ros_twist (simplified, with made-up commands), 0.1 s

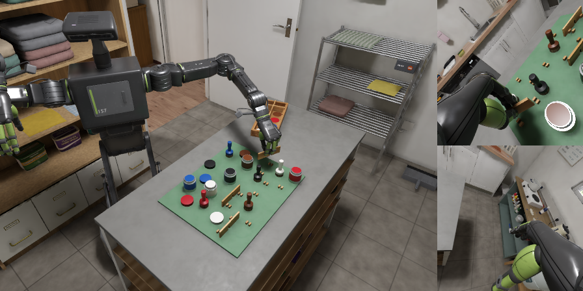R 412 -270 381, 0 0 -100, 100 0 0, 96, tips 15 -12 123, 21 106 124, 4 106 125, -13 107 122, -28 104 102. L 417 576 100, 8 2 -100, -98 -16 -8, 0, tips 15 -37 124, 24 -51 125, 6 -52 125, -10 -41 58, -21 -40 53. Base. Camera 1272 53 908, -74 26 -62, 34 94 0

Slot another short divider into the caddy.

right_twist: {linear: {x: -0.004, y: -0.002, z: 0.001}, angular: {x: 0.00, y: 0.00, z: 0.00}}
right_gripper: {position: 0.096}
right_thumb: {thumb_x: 0.000, thumb_y: 0.000, thumb_z: 0.000}
right_index: {index_x: 0.000, index_y: 0.000, index_z: 0.000}
right_middle: {middle_x: 0.000, middle_y: 0.000, middle_z: 0.000}
right_ring: {ring_x: 0.000, ring_y: 0.000, ring_z: 0.000}
right_little: {little_x: 0.000, little_y: 0.000, little_z: 0.000}
left_twist: {linear: {x: -0.152, y: 0.144, z: 0.046}, angular: {x: 0.06, y: 0.01, z: 1.13}}
left_gripper: {position: 0.000}
left_thumb: {thumb_x: 0.000, thumb_y: 0.000, thumb_z: 0.000}
left_index: {index_x: 0.000, index_y: 0.000, index_z: 0.000}
left_middle: {middle_x: 0.000, middle_y: 0.000, middle_z: 0.000}
left_ring: {ring_x: 0.000, ring_y: 0.000, ring_z: 0.000}
left_little: {little_x: 0.000, little_y: 0.000, little_z: 0.000}
cmd_vel: {linear: {x: 0.000, y: 0.000}, angular: {z: 0.00}}
